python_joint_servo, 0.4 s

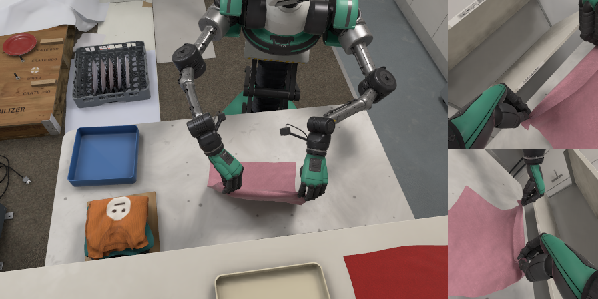R joints 100 25 -63 50 88 -69 -55, 752 -146 145, 26 -10 -96, 35 94 0, 0, tips 14 47 120, 21 58 125, 4 57 124, -12 54 122, -28 55 110. L joints 93 27 -68 78 36 -64 48, 753 89 128, 27 -1 -96, -96 6 -27, 0, tips 13 -44 124, 22 -49 125, 1 -50 127, -13 -47 122, -28 -49 109. Torso joints 124. Base. Camera 1223 -118 1093, -53 -4 -85, -11 99 2
right.servo_j([1.750, 0.435, -1.095, 0.877, 1.537, -1.203, -0.964])
right.gripper.move(0.000)
right.move_thumb(0.014, 0.047, 0.120)
right.move_index(0.021, 0.058, 0.125)
right.move_middle(0.004, 0.057, 0.124)
right.move_ring(-0.012, 0.054, 0.122)
right.move_little(-0.028, 0.055, 0.110)
left.servo_j([1.616, 0.471, -1.184, 1.366, 0.634, -1.124, 0.844])
left.gripper.move(0.000)
left.move_thumb(0.013, -0.044, 0.124)
left.move_index(0.022, -0.049, 0.125)
left.move_middle(0.001, -0.050, 0.127)
left.move_ring(-0.013, -0.047, 0.122)
left.move_little(-0.028, -0.049, 0.109)
torso.move(0.124)
base.move(0.000, 0.000, 0.000)

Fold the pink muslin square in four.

right.servo_j([1.733, 0.432, -1.083, 0.856, 1.557, -1.209, -1.000])
right.move_thumb(0.018, 0.067, 0.109)
right.move_index(0.020, 0.043, 0.118)
right.move_middle(0.004, 0.050, 0.121)
left.servo_j([1.601, 0.481, -1.189, 1.404, 0.612, -1.152, 0.881])
left.move_thumb(0.019, -0.076, 0.108)
left.move_index(0.018, -0.030, 0.116)
left.move_middle(0.005, -0.039, 0.121)
left.move_ring(-0.013, -0.048, 0.122)
left.move_little(-0.027, -0.049, 0.109)
